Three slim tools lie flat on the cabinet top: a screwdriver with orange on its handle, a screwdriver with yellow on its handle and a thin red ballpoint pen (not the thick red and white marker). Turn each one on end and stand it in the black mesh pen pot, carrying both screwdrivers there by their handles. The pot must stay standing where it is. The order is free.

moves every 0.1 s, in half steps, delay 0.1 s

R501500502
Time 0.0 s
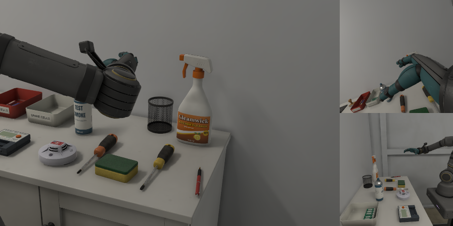C522 R467555446435522572570481569081t513490603i518589604m503590605e405534384

R509508501t500506501i500494501m500494500
R520518500497502499500t500511501i500489501m500488500
R538534502490506498500t500511501i500488501m500488500
R553550502481512497500t500512500i500489500m500488500
R561556501472518494500t500511500i500489500m500488500
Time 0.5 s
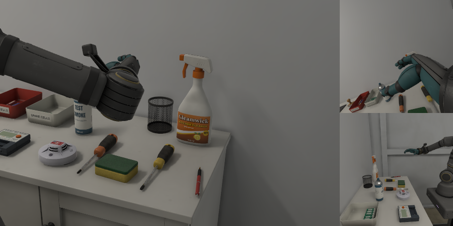C522 R470558446436524573571482568065t513500605i518577606m503578605e409533385

R561556501465524493500t500512500i500489500m500488500
R556550500459526491500t500512500i500489500m500488500
R555544501457528490500t500511500i500488500m500488500
R552540500455530491500t500509500i500494500m500495500
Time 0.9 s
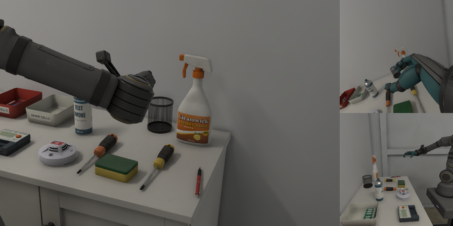C522 R479567446445539574578492562037t513514605i518564606m503564605e411533386

R554538499455530491500t500503500i500495500m500495500
R555538501455530491500t500503500
R555538501455530491500t500502499i500496499m500497499
R555538503454530489500t501509498i500493498m500496499
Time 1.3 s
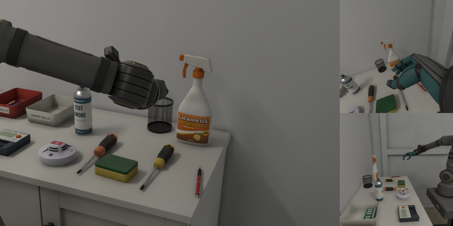C522 R488574446458558570586502550025t513520605i518557606m503558605e410533387

R554536504456530488500t500501500i500500499m500499500
R554536504457530490500i500502501m500501501
R554538504457528490500i500504501
R552538506455528491500m500501500
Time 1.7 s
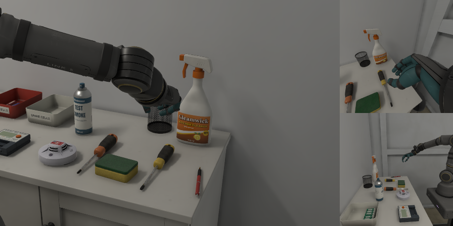C522 R496581446472575559593507535021t513522604i518556605m503556605e411533388

R552540506455528491500
R551540507455530491500
R551542507456530488500
R551544507456528488500
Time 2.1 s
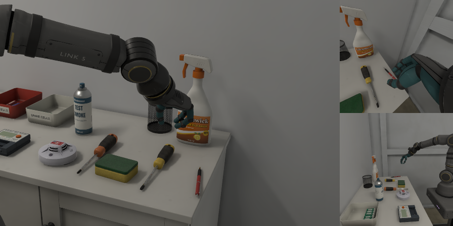C522 R504587446483589543598510519023t513522605i518557605m503557605e416533391

R550546510456528488500
R548550510457528490500
R548552510457528490500
R547560509459528489500
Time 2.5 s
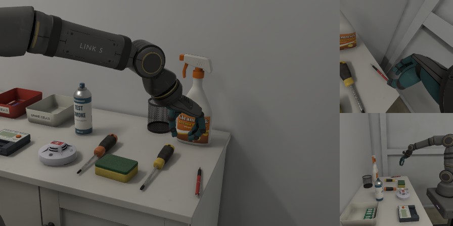C522 R512595446492597523600507502023t513522605i518557605m503557605e424534395

R549572508460526488500
R542576506468522490500
R532572504478514494500
R518552501488508496500
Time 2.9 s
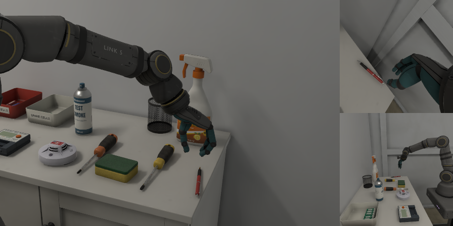C522 R519606447499600504599502488023t513522605i518557605m503557605e433537402

R509532501
hold
hold
hold
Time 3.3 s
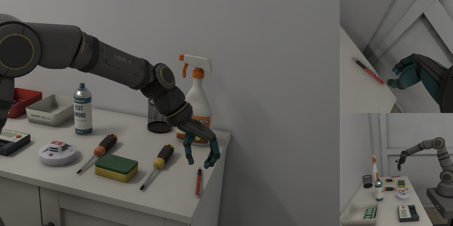C522 R521611447500600500599500486023t513522605i518557605m503557605e435538403

hold
R500514500
R501532497
R501560497
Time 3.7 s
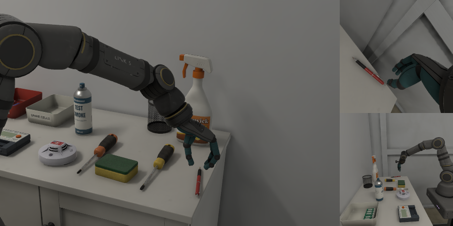C522 R521613447500600500599500486023t513522605i518557605m503557605e436538404

R503578497
R501584497
R501578497
R500560500
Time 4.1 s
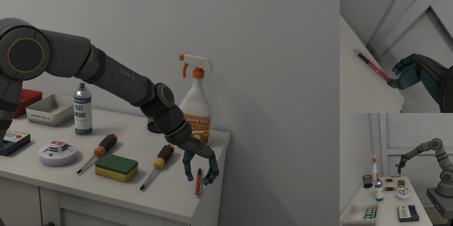C522 R521624446500600500599500486023t513522605i518557605m503557605e439540406

R500544500
hold
R500512500
hold
